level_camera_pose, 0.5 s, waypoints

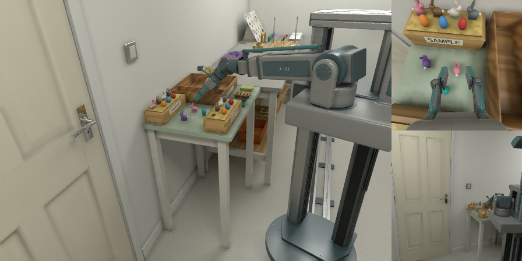R -29 580 1412, -68 71 19, 25 -1 97, 39. Base. Camera 680, -4 49 87, 100 7 0
R493645603432571519525499597039 B500500500

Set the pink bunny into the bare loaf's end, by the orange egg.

R487662605432571520528500596039
